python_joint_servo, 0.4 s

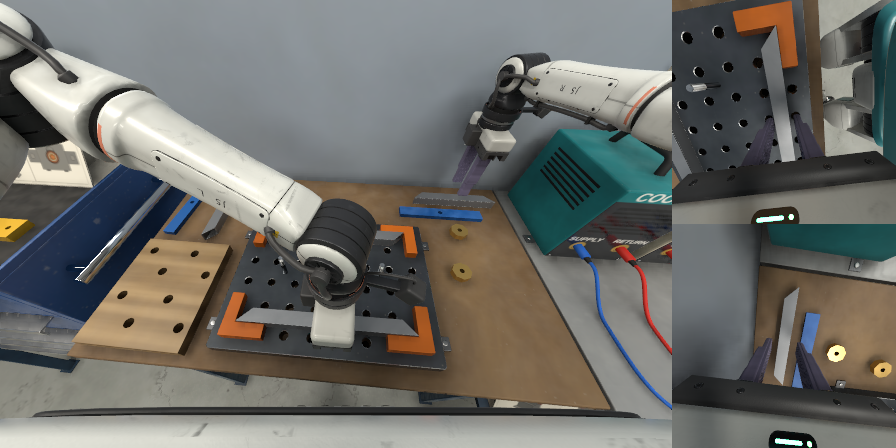R joints 99 31 -112 47 -73 82 -72, 620 -338 921, 1 -1 -100, -100 9 -1, 45. L joints 106 8 -108 123 -84 69 16, 269 1 890, 0 1 -100, -100 8 0, 37. Torso joints 352. Base. Head 0 50. Camera 147 0 1316, 64 0 -77, 0 -100 0
right.servo_j([1.727, 0.542, -1.960, 0.814, -1.267, 1.438, -1.253])
right.gripper.move(0.045)
left.servo_j([1.851, 0.147, -1.882, 2.144, -1.474, 1.208, 0.285])
left.gripper.move(0.037)
torso.move(0.352)
base.move(0.000, 0.000, 0.000)
head.move(0.001, 0.872)

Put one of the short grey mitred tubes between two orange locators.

right.servo_j([1.701, 0.541, -1.958, 0.812, -1.268, 1.417, -1.250])
left.servo_j([1.885, 0.163, -1.836, 2.148, -1.417, 1.241, 0.272])
